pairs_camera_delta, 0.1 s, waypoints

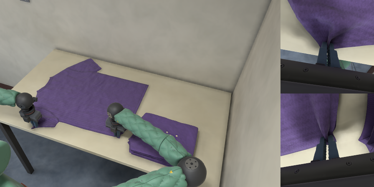R -134 237 1425, -3 71 71, 94 26 -22, 7. L -621 186 1457, -3 71 71, 94 26 -22, 4. Base. Camera 1192, 3 -71 -71

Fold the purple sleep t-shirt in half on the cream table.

R: position x=-5 y=+1 z=+3 rotation rx=-0.4 ry=+0.5 rz=+0.5 grip=+1 | L: position x=+0 y=+2 z=+2 rotation rx=-0.3 ry=+0.0 rz=+0.0 grip=+2
